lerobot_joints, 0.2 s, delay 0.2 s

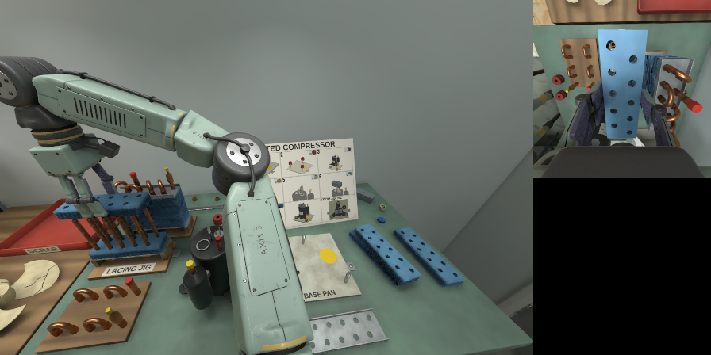R joints -23 117 -75 75 114 -110 -6, 439 486 223, 0 0 -100, 93 38 0, 55. Torso joints 591. Base. Head 17 33. Camera 241 26 492, 81 24 -54, 29 -96 0
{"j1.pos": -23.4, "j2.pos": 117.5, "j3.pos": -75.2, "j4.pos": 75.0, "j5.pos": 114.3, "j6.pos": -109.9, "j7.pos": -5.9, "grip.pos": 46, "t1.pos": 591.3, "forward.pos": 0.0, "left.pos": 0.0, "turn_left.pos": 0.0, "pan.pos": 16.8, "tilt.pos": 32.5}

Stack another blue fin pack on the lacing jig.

{"j1.pos": -23.8, "j2.pos": 116.9, "j3.pos": -75.5, "j4.pos": 75.0, "j5.pos": 113.7, "j6.pos": -109.6, "j7.pos": -6.8, "grip.pos": 41, "t1.pos": 591.4, "forward.pos": -0.2, "left.pos": -0.1, "turn_left.pos": 0.0, "pan.pos": 16.7, "tilt.pos": 32.6}
